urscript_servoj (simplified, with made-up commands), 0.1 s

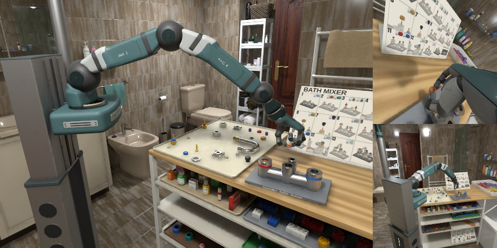R joints 10 63 66 15 0, 782 -115 978, 0 0 -100, 98 -18 0, 7, tips 18 31 107, 18 61 108, 7 45 64. Torso joints 772. Base. Camera 358 -923 1359, 6 95 -31, 100 -8 -4
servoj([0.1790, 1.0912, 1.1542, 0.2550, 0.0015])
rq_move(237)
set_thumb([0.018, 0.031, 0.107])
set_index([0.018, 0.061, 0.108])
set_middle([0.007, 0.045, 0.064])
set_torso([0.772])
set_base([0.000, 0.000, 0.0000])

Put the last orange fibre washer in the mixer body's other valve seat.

servoj([0.2507, 1.1498, 1.0367, 0.3106, 0.0008])
rq_move(255)
set_thumb([0.018, 0.033, 0.105])
set_index([0.019, 0.057, 0.107])
set_base([0.000, 0.000, 0.0003])
